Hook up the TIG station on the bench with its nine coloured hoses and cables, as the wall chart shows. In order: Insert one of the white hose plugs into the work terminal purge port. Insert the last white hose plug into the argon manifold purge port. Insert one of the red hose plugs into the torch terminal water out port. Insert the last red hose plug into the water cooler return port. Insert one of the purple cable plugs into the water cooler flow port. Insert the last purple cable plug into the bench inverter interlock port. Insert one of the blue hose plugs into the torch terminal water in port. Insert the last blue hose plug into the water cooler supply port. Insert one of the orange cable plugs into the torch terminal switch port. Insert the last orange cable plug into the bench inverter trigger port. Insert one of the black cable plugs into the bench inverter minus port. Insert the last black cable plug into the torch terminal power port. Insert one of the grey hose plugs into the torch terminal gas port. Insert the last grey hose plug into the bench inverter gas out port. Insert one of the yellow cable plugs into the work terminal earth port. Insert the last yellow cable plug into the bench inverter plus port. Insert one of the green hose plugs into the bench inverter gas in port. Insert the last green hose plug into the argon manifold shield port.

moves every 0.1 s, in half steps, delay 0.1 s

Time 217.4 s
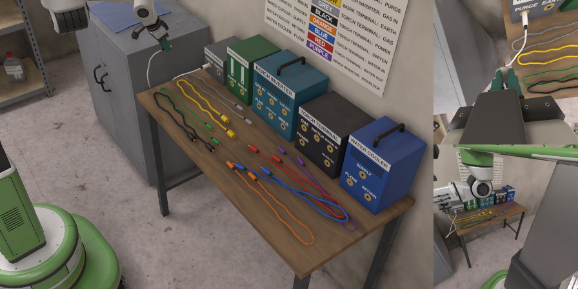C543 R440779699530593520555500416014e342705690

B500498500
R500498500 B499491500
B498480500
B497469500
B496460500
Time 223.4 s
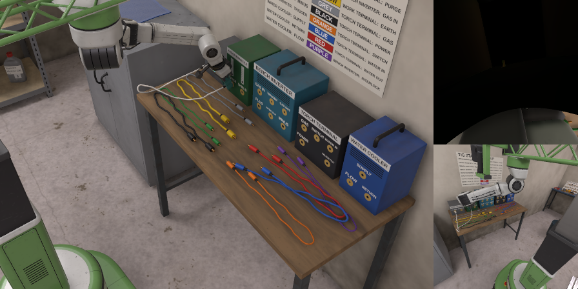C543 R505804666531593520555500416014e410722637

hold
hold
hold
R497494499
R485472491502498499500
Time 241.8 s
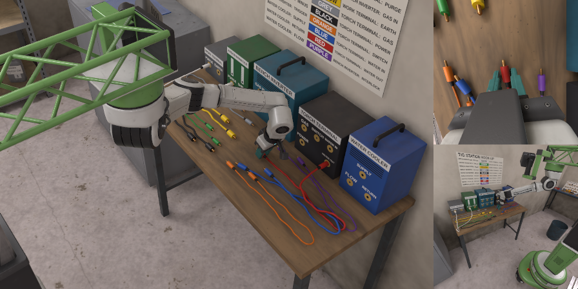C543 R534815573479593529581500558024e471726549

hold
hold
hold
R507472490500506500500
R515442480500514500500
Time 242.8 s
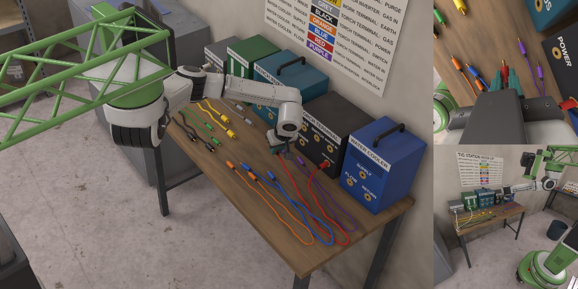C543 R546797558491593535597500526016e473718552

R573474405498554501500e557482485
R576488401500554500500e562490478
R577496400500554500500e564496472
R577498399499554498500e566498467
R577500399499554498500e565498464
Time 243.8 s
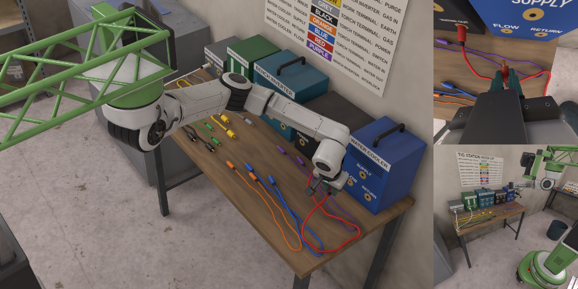C543 R588796507524593527574500432016e505714536

R584538463499538498500e546520441
R568528490499524498500
R552514511499510498500
R527504516
hold
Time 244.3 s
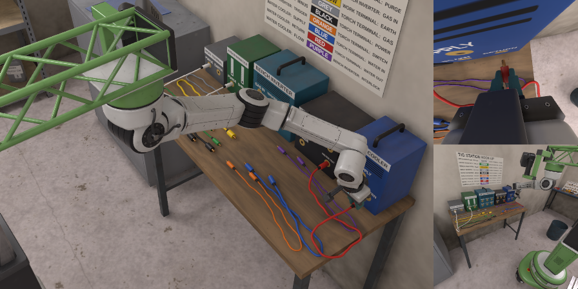C543 R606803502530593520555500416016e517718521

hold
hold
hold
R506498504
R511498506
R514498507
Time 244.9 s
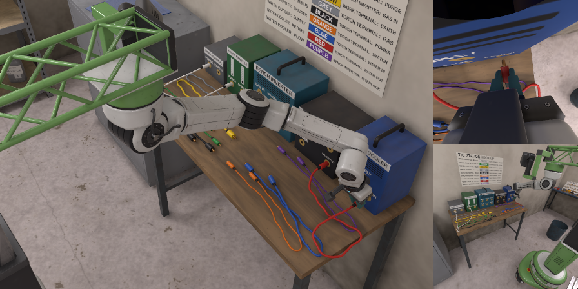C543 R607803503530593520555500417016e517719521

R513498509
R513498509
R516500510
R518498511
R518498511
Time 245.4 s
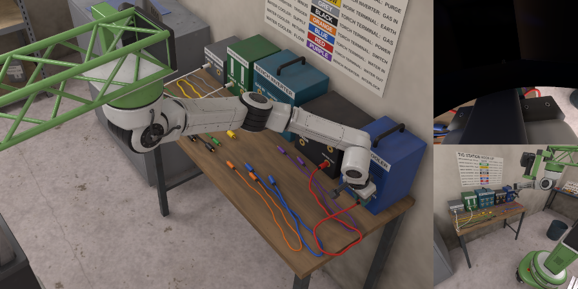C543 R610803505529594520555500417016e519719518

hold
hold
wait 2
R503498501
R497498499
R497498497
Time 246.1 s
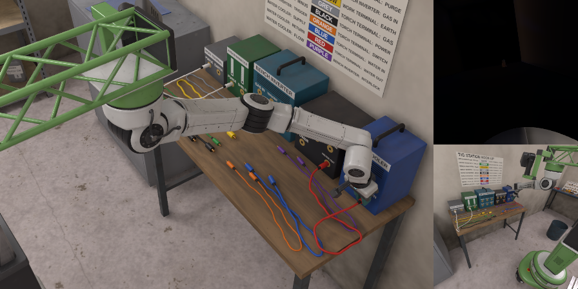C543 R611803506529594520555500417016e520719517

hold
hold
R500498500
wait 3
R500498500500500500514
R500498500500500500509
hold
hold
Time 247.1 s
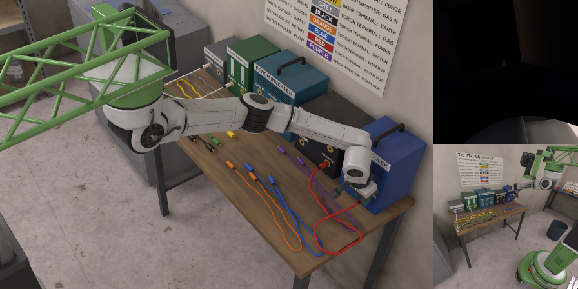C543 R611803506530593520555500417016e519719517

hold
R497500499
R492492497
R474468492500496500500
R456454496499484498496
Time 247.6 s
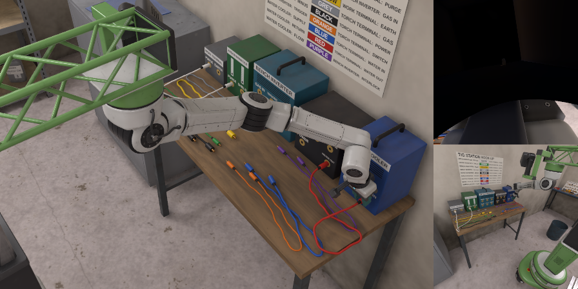C543 R610802506530593520556500417025e519719518

R445466519497464499500
R439484539497450499500e470490540
R442492551497444497500
R446496554497442497500
R449502557497442499500
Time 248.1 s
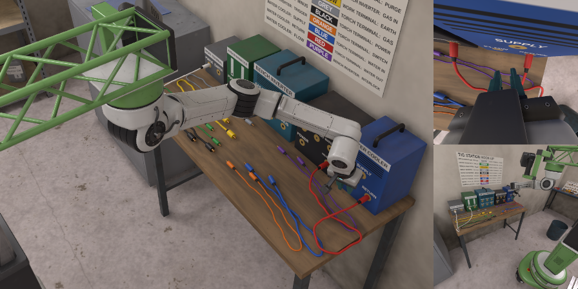C543 R596795514523593528582496443021e511716530

R453500559499442498500e474506521
R454498563500442496500e475502522
R457500564500444496500e476502520
R460500565498444496500e477504517
R457500568498444496500e475504518
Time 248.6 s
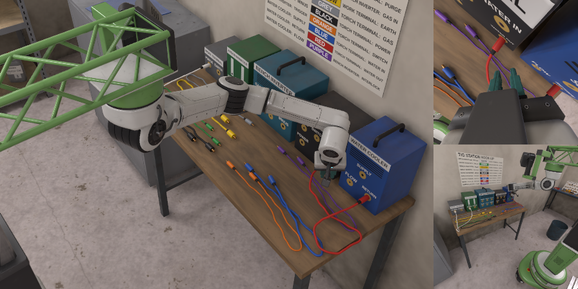C543 R584796528511593535599493488021e504717536

R451504580501444497500
R446510593501452497500
R444518598501468497500
R445520596502482499500e452504529
R459518574e464500521
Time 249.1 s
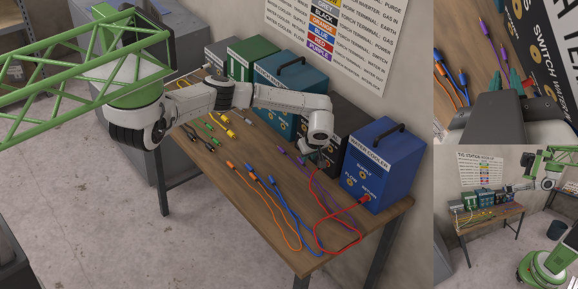C543 R570798553497593537594490533021e494720542

R474512549e475500514
hold
R496500506
hold
hold
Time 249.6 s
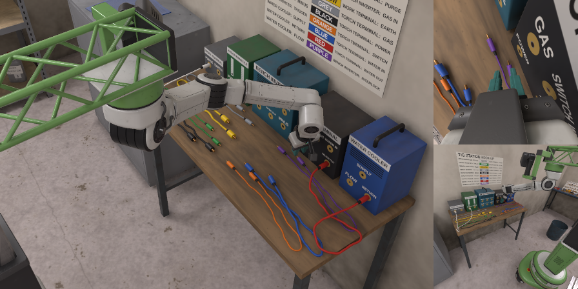C543 R565801562497593537593490534021e488720545

R511524499502492490503
R519548498507486481503
R519554498507488486503
R514542502503494492503
R511532504502498495495
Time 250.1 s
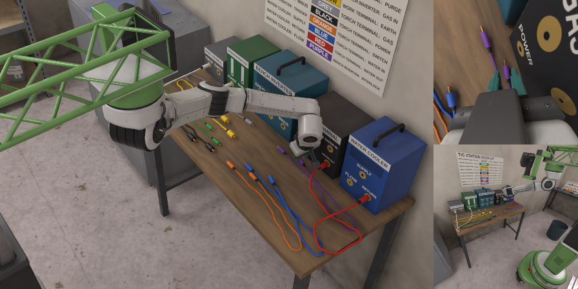C543 R568808562501592540590481540024e489725542

R505526502
R502514499500500500500
hold
hold
R500498500500500500481
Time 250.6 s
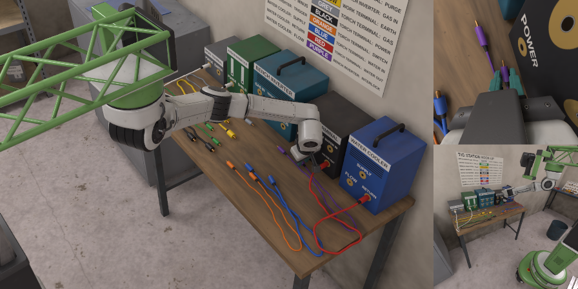C543 R569814562503591541589479541019e491728539

hold
hold
R500500500
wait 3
R498472490500508500500e490482516
R495444480499516503500e480466529
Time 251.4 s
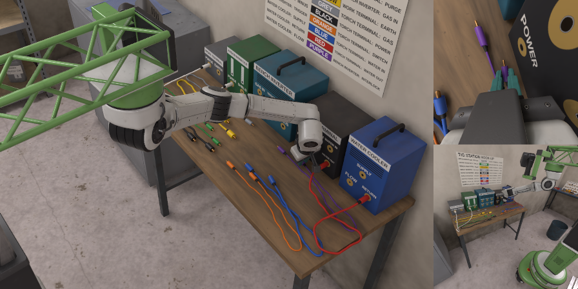C543 R569814562503591541589479541013e491728539

R492432464498532505500
R490440445497546508500
R490444436499552507500
R494452434500552509500
R503462430500552509500e495472513
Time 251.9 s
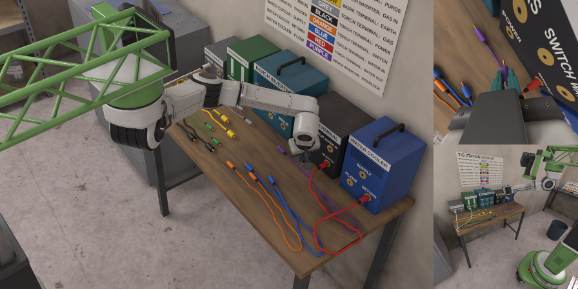C543 R568799552512592538598483511013e484720547

R513470428500554509500e511472506
R523480426500554509500e523478498
R531490424502554508500e534486489
R538500425503554507500e541488483
R543508427503552505500e545494477
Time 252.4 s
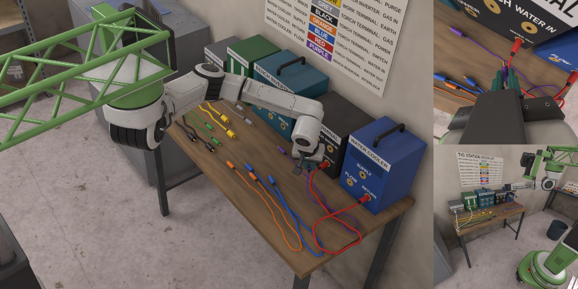C543 R572792532521593530592491463013e487714548

R549518435503552505500
R553528449504552505500
R560536468504548505500
R564538486503542503500
R559526504503526501500
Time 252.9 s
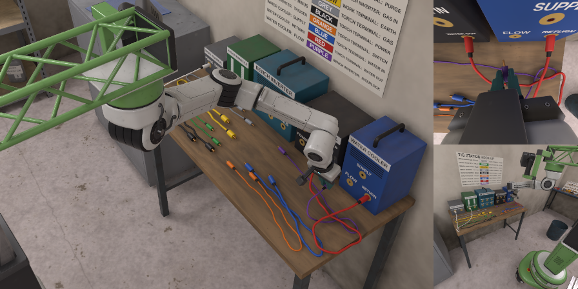C543 R585798518528593522565498424013e499715540

R544514515502512499500e528504476
R524504513
hold
R500500500
R500500500
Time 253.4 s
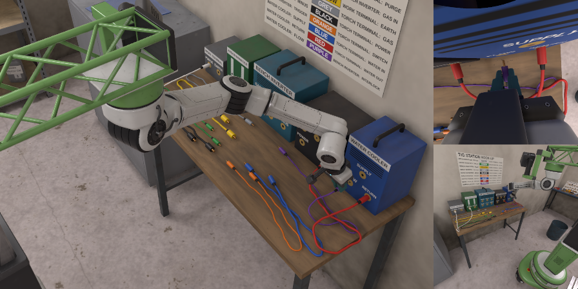C543 R595802519530593520555500417013e505716535

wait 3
R500498500
R505498502
R511498506
R515500509
R514498511
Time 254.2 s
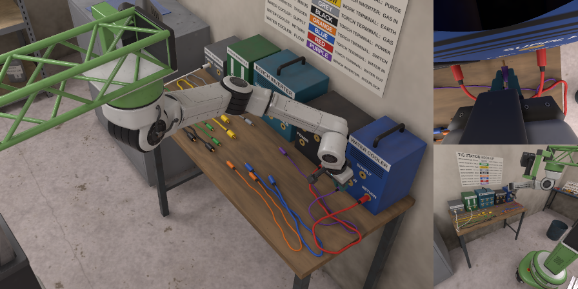C543 R596802520530593520555500417013e506717534

R513498509
R515498509
R518500511
R518500511
R516498510
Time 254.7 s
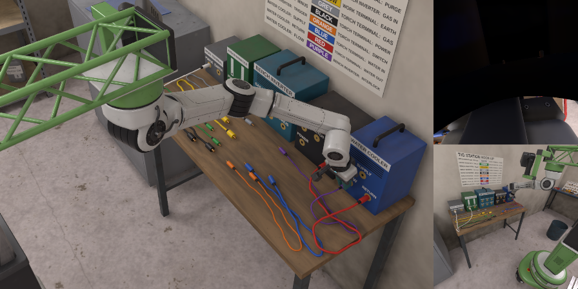C543 R599802522529594519555500417013e508717532

hold
hold
R503498501
R497498499
R497498497
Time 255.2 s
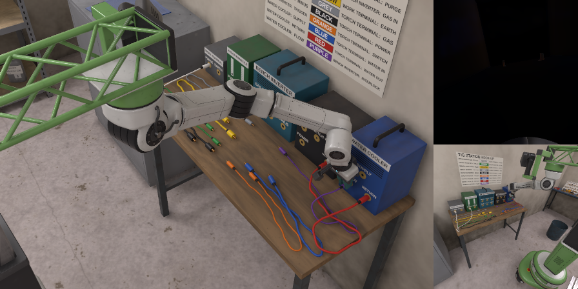C543 R600802523529594519555500417013e509717531

hold
hold
R500498500
hold
hold
hold
